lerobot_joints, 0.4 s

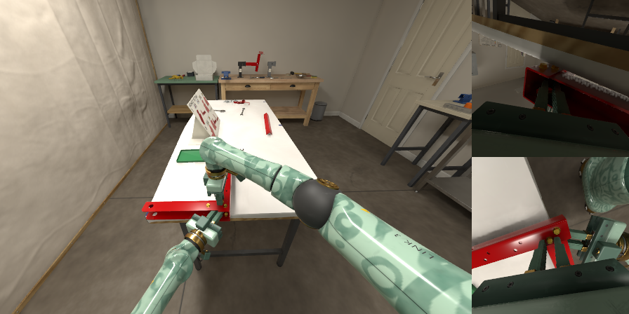R joints 84 -10 -75 47 105 -116 10, 558 57 78, -2 -3 -100, -99 11 2, 17. L joints 8 8 -24 99 56 -7 -42, 546 57 42, 87 -49 0, 49 87 -4, 10. Torso joints 280. Base. Head 0 35. Camera 178 0 532, 82 0 -57, 0 -100 0
{"right_j1.pos": 84.3, "right_j2.pos": -10.4, "right_j3.pos": -74.5, "right_j4.pos": 47.1, "right_j5.pos": 105.2, "right_j6.pos": -116.0, "right_j7.pos": 10.0, "right_grip.pos": 15, "left_j1.pos": 8.3, "left_j2.pos": 8.5, "left_j3.pos": -23.7, "left_j4.pos": 99.4, "left_j5.pos": 55.8, "left_j6.pos": -7.5, "left_j7.pos": -42.3, "left_grip.pos": 9, "t1.pos": 280.1, "forward.pos": 0.0, "left.pos": 0.0, "turn_left.pos": 0.0, "pan.pos": 0.1, "tilt.pos": 35.1}

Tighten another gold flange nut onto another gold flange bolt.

{"right_j1.pos": 83.9, "right_j2.pos": -10.5, "right_j3.pos": -73.8, "right_j4.pos": 47.3, "right_j5.pos": 104.5, "right_j6.pos": -116.8, "right_j7.pos": 1.1, "right_grip.pos": 0, "left_j1.pos": 8.3, "left_j2.pos": 8.5, "left_j3.pos": -23.7, "left_j4.pos": 99.5, "left_j5.pos": 55.8, "left_j6.pos": -7.5, "left_j7.pos": -42.3, "left_grip.pos": 0, "t1.pos": 280.1, "forward.pos": 0.0, "left.pos": 0.0, "turn_left.pos": 0.0, "pan.pos": 0.0, "tilt.pos": 35.1}
